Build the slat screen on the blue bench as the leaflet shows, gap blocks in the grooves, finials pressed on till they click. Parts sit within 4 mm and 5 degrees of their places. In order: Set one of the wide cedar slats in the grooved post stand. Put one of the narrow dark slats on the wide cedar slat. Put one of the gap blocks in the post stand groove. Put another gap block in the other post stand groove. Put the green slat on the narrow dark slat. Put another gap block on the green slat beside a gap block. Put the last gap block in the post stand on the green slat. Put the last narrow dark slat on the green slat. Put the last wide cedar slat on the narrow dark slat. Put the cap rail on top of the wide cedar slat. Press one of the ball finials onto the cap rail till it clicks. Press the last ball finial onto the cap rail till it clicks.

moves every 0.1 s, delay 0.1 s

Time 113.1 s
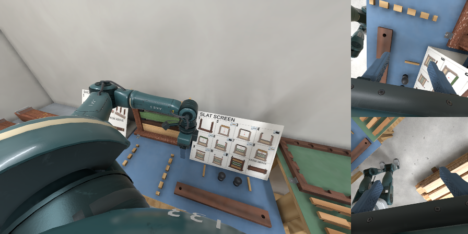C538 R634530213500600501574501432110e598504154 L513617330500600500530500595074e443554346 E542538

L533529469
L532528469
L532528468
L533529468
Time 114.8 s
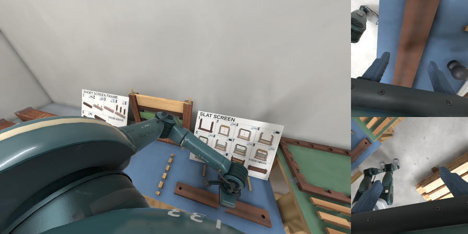C538 R634530213500600501574501432110e598504154 L547653297500600501530499595074e486578334 E542538

L500519500
L500519500
L500516500
L500512500500499500500
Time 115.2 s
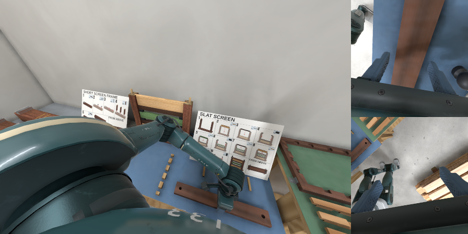C538 R634530213500600501574501432110e598504154 L547661296500600500530500595074e487582332 E542538

L500508500
L500504500
hold
L500500500
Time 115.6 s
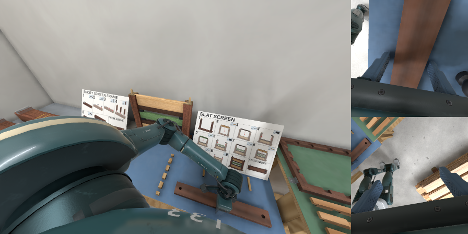C538 R634530213500600501574501432110e598504154 L547664296500600500529500596074e487583331 E542538

L500500500500500500460
L500500500500500500460
L500500500500500500460
L500500500500500500460
L500500500500500500460
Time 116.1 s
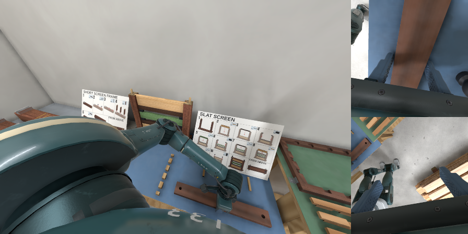C538 R634530213500600501574501432110e598504154 L547664296500600500529500596054e487583331 E542538

L500500500500500500490
L500500500500500500490
L500500500500500500490
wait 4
L500489500
L500477501
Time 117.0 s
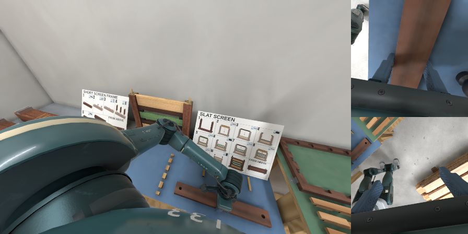C538 R634530213500600501574501432110e598504154 L547662296500600500529500596054e487582332 E542538

L498468504e497482512
L493466508
L487465514
L482465519
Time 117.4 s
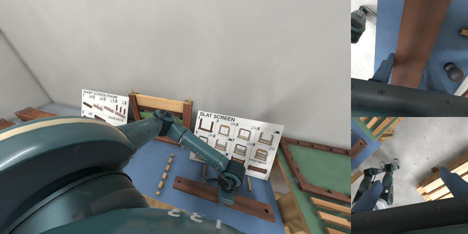C538 R634530213500600501574501432110e598504154 L544648300500600501529499596054e483574338 E542538

L478466523
L476467526
L473467529
L472467530
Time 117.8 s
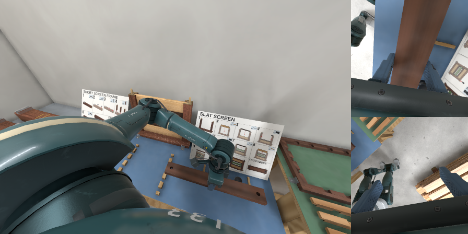C538 R634530213500600501574501432110e598504154 L534633311500600500529500596054e468564345 E542538

L471467531
L471467531
L471466531
L471466532
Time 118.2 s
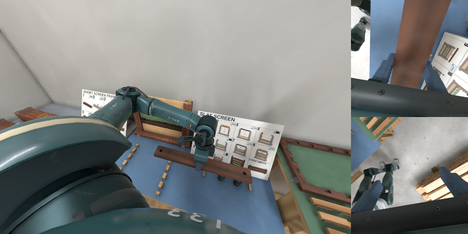C538 R634530213500600501574501432110e598504154 L521618324500600500529500596054e450555347 E542538

L470466532
L471467531
L471466531e466483491
L471466532e469483490
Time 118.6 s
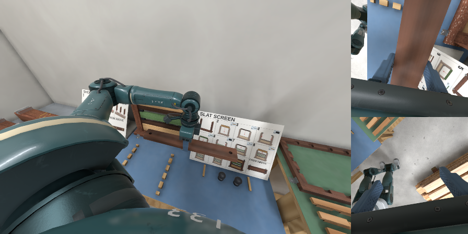C538 R634530213500600501574501432110e598504154 L508604338500600500529500596054e434547343 E542538

L471467532
L470467532500500501500
L470466532
L471466532
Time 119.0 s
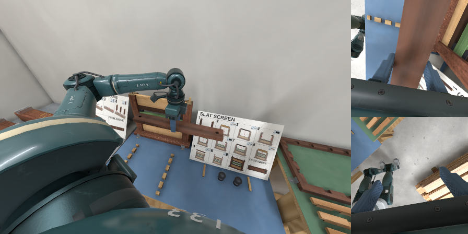C538 R634530213500600501574501432110e598504154 L495589352500600500530500595054e422543339 E542538

L472467534
L473470536
L475475540
L478480545
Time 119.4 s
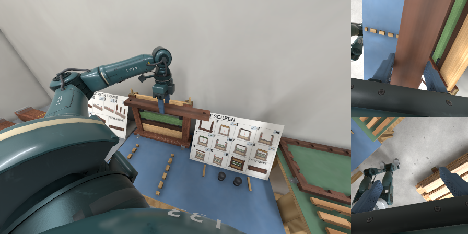C538 R634530213500600501574501432110e598504154 L483576368500600500530500595054e419541337 E542538

L482487549
L485491551501500500500
L489496549e521493511
L493500545
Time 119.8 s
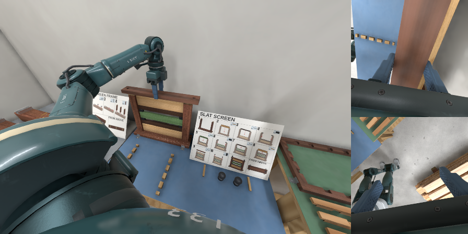C538 R634530213500600501574501432110e598504154 L476572389500600499530501595054e425539340 E542538

L496501535
L498501524
L500501512
hold
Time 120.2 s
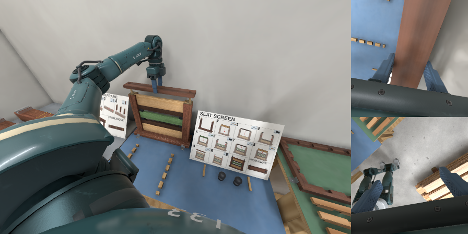C538 R634529213500600501574501432110e598504154 L475572400500600500530500595054e432537343 E542538

hold
hold
L501503500
L501507500
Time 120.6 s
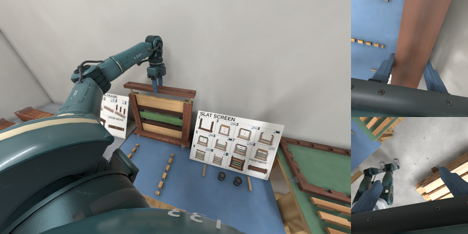C538 R634529213500600501574501432110e598504154 L475573400500600500530500595054e432538343 E542538

L500508500
L500507500
L500507500
L501509500
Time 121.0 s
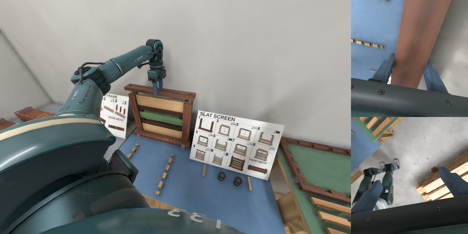C538 R634529213500600501574501432110e598504154 L475577401500600500530500595054e431539343 E542538

L500511500
L500512500
L500511500
L500508500
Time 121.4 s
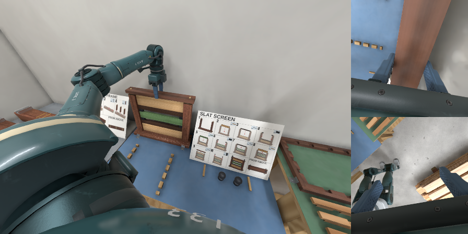C538 R634529213500600501574501432110e598504154 L475582401500600500530500595054e430540342 E542538

hold
hold
hold
L500500500500500500518
hold
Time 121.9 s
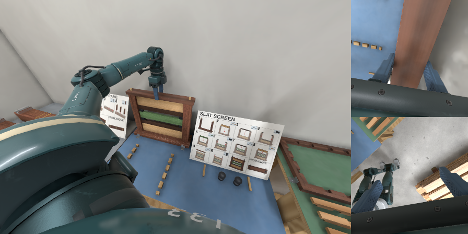C538 R634529213500600501574501432110e598504154 L475583401500600500530500595056e430541342 E542538

hold
hold
hold
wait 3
L500490500
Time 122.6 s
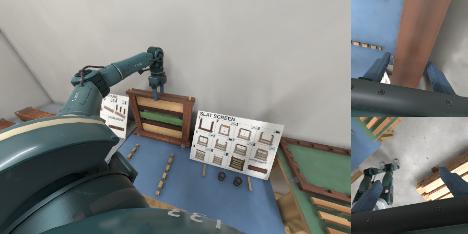C538 R634529213500600501574501432110e598504154 L475583401500600500530500595072e430541342 E542538

L500478498
L496471488
L492471475
L489483462
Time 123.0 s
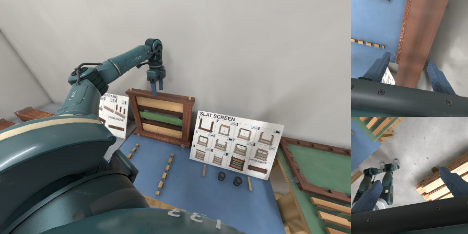C538 R634530213500600501574501432110e598504154 L474572395500600501530499595072e427538341 E542538

L491496454499500500484
L502508452499500500500
L515516455
L526522461
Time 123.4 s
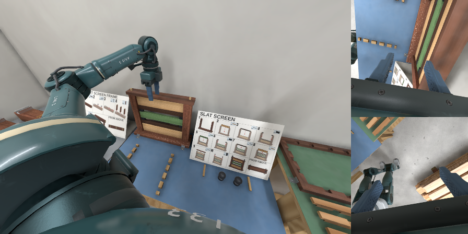C538 R634529213500600501574501432110e598504154 L474574376500600501530499595056e416541335 E542538

L533524467
L537525472e513500508
L539526475e518500511
L540526478
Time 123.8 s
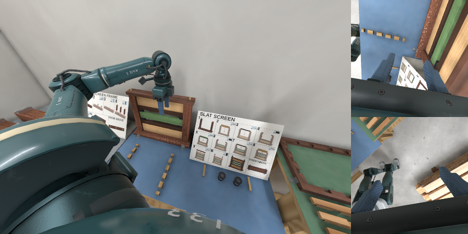C538 R634530213500600501574501432110e598504154 L490585363500600500530500595056e420542338 E542538

L540526479
L540525479
L540526479
L541526479
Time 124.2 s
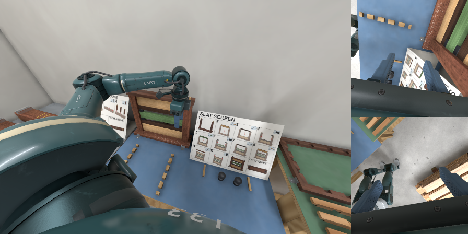C538 R634530213500600501574501432110e598504154 L507596354500600500530500595056e433545344 E542538

L540525479
L540525480e536509508
L540525480e539509506
L540525480e539509504
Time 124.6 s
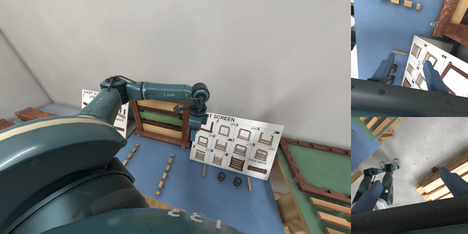C538 R634531213500600501574500432110e598504153 L525608345500600500530500595056e450550347 E542538

L540525479
L540525479
L540525479
L539525480
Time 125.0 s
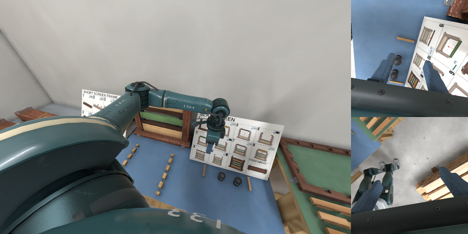C538 R634530213500600501574501432110e598504154 L542619336499600500530500595056e469555346 E542538

L540525480
L540525480
L540526479
L539527479
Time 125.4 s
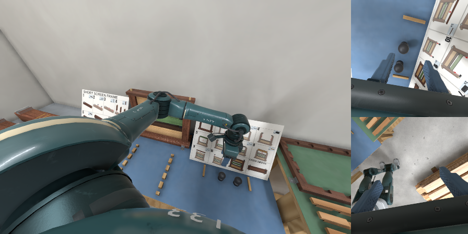C538 R634530213500600501574501432110e598504154 L560630327499600500530500595056e488562340 E542538

L538527480
L534526483
L529526486
L520522491
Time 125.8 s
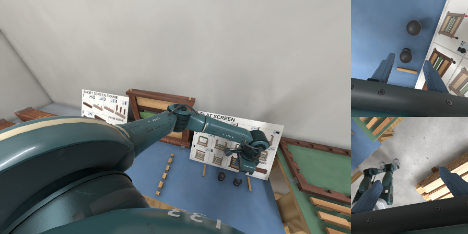C538 R634530213500600501574501432110e598504154 L575642319499600500530500595056e503568329 E542538

L510516495
L504508498
hold
hold
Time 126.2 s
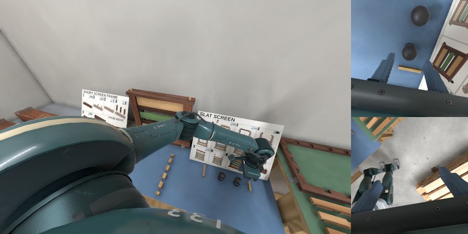C538 R634530213500600501574501432110e598504154 L578646317500600500530500595056e506570326 E542538

L500500501
L500502501
L500509500
L500518499
L500523500
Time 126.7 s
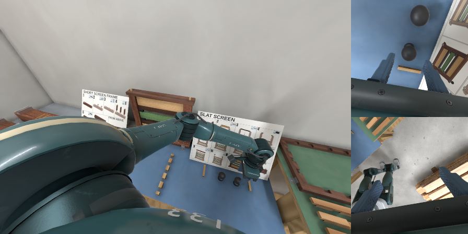C538 R634530213500600501574501432110e598504154 L578649318500600500530500595056e507572324 E542538

L500524500
L500520500
L500517500
L500510500
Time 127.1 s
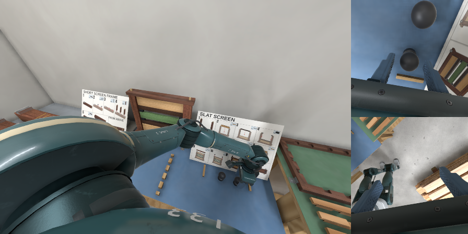C538 R634530213500600501574501432110e598504154 L578658318500600500530500595056e508577321 E542538

L500506499
hold
hold
L500500500500500500460
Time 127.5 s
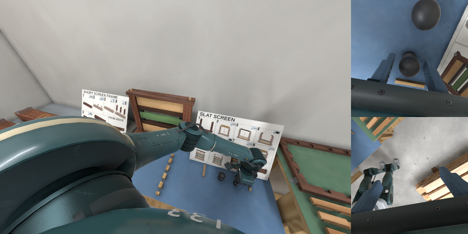C538 R634530213500600501574501432110e598504154 L578661317500600500530500595056e508577320 E542538

L500500501500500500460
L500500500500500500460
L500500500500500500460
L500500500500500500464
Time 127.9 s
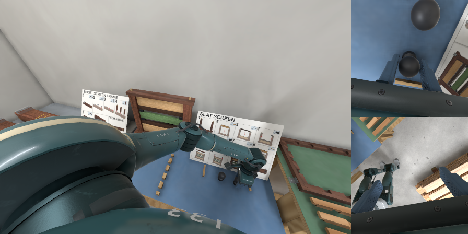C538 R634530213500600501574501432110e598504154 L578661318500600500530500595035e508577320 E542538

hold
hold
hold
L500489500
L499477501
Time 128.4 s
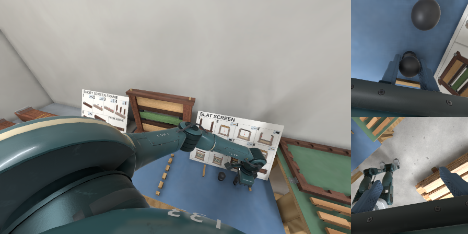C538 R634530213500600501574501432110e598504154 L578659317500600500530500595034e508577321 E542538

L497469503
L493466504
L487464508
L482463512
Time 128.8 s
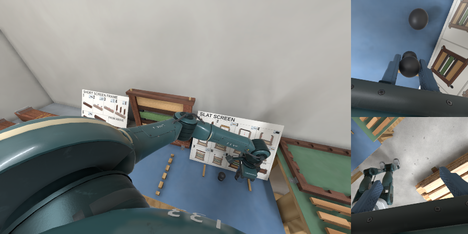C538 R634530213500600501574501432110e598504154 L575644320500600500530500595034e503569329 E542538

L478463515
L476462517
L473462518
L471461520
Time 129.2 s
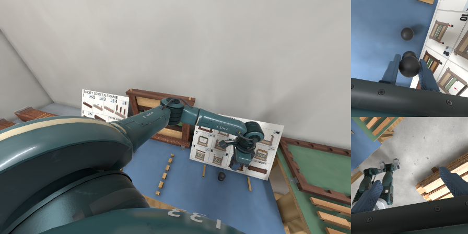C538 R634530213500600501574501432110e598504154 L564627327501600500530500595034e491561339 E542538

L470461520
L470461520
L470460521
L470460521
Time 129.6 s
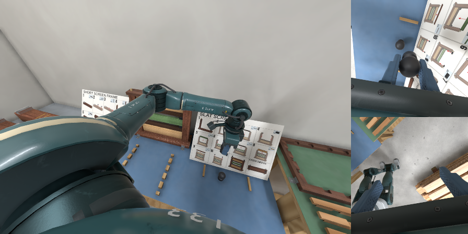C538 R634530213500600501574501432110e598504154 L551610336500600500530500595034e477552345 E542538

L470459521
L470460521
L469460521
L470460521
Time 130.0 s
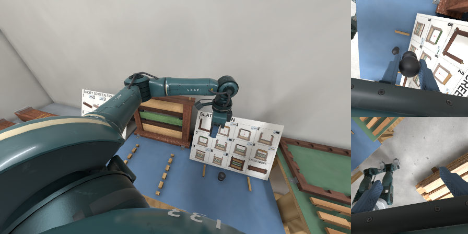C538 R634530213500600501574501432110e598504154 L538592345500600500530500595034e463544348 E542538

L471461522
L471462525
L473466531
L476472538
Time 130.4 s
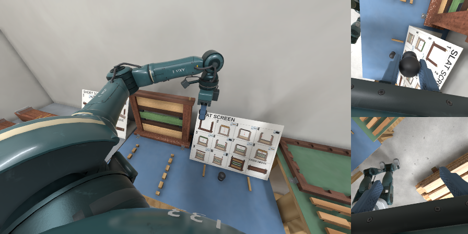C538 R634530213500600501574501432110e598504154 L525576356500600500530500595034e453538348 E542538

L481479544
L486486548
L491493548e508492500
L494498545
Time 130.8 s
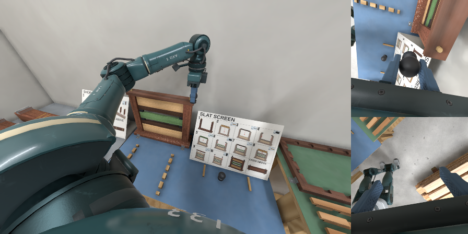C538 R634530213500600501574501433110e598504154 L519569376500600499530501595034e453535347 E542538

L498501535
L500503524
L501502512
hold
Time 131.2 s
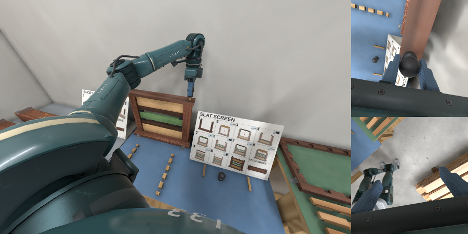C538 R634530213500600501574501432110e598504153 L518570387500600500530500595034e457534347 E542538

L500500500
hold
hold
L500504500
L500508500
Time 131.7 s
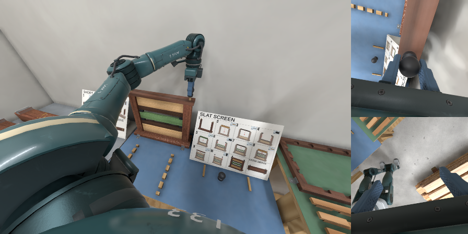C538 R634530213500600501574501432110e598504154 L518570387500600500530500595034e457535347 E542538

L500509500500500499500
L500508500
L500508500
L500508500
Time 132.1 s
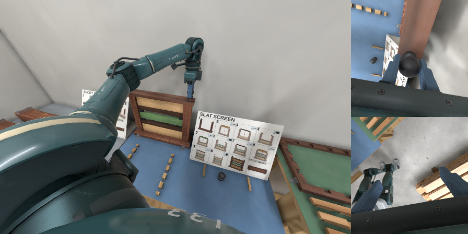C538 R634530213500600501574501432110e598504154 L518574387501600500530500595034e456536348 E542538

L500509500
L500510500
L500513500
L500517501
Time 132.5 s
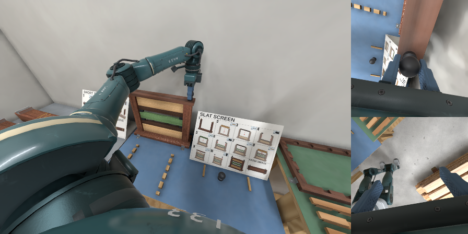C538 R634530213500600501574501432110e598504154 L518576387502600501530499595034e456537348 E542538

hold
hold
L499511501
L499506501
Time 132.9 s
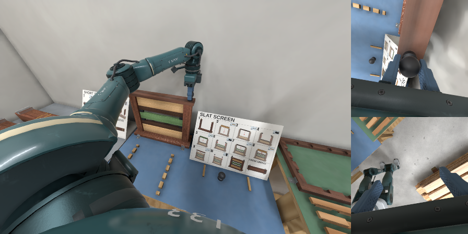C538 R634530213500600501574501432110e598504154 L518576388502600501530498595034e456537348 E542538

L499501501
L499497500
L499496500
hold
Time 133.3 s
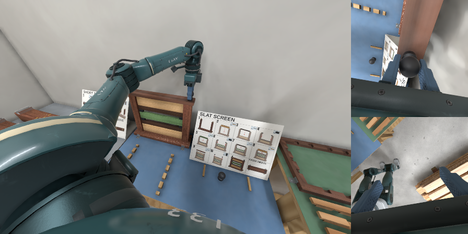C538 R634530213500600501574501432110e598504153 L518575387501600501530499595034e455537348 E542538

hold
L500498501
L500500501499500501519
hold
hold
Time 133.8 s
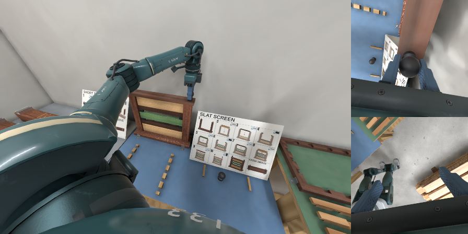C538 R634530213500600501574501432110e598504154 L518576387501600501530499595038e456537348 E542538

hold
hold
hold
hold
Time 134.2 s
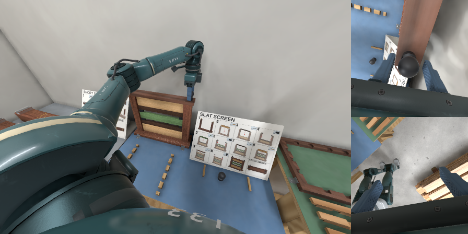C538 R634530213500600501574501432110e598504154 L518576387500600500530500595053e456537348 E542538

hold
L500490500
L501479500
L504471495
L508472488
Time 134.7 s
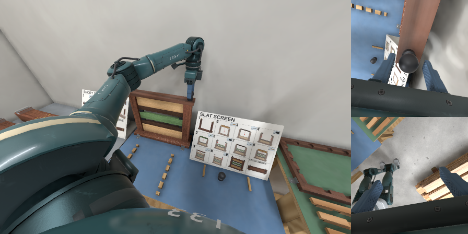C538 R634530213500600501574501432110e598504154 L518570387501600500530500595053e458534347 E542538

L514494479
L519520472500500500503
L520534469
L520535469
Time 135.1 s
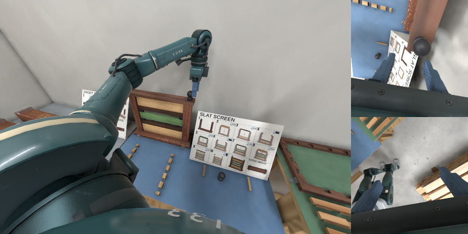C538 R634530213500600501574501432110e598504154 L525570377500600500530499595056e459536348 E542538

L520535469
L520535470
L520536469
L520535469e512512500
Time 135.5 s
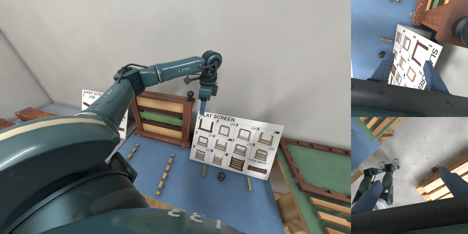C538 R634530213500600501574501432110e598504154 L534586363500600500530500595056e462543348 E542538

L520534470e513512499
L520534469e516512499
L520535470e517513498
L520535470e521518496
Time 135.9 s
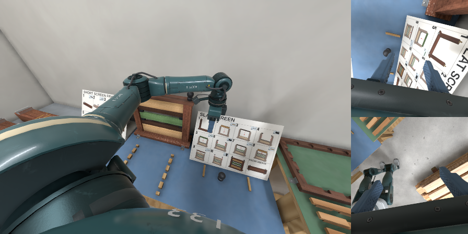C538 R634529213500600501574501432110e598503154 L542600350500600500530500595056e469547347 E542538

L520534470e521517495
L519536470
L518537472500500500500
L518538472
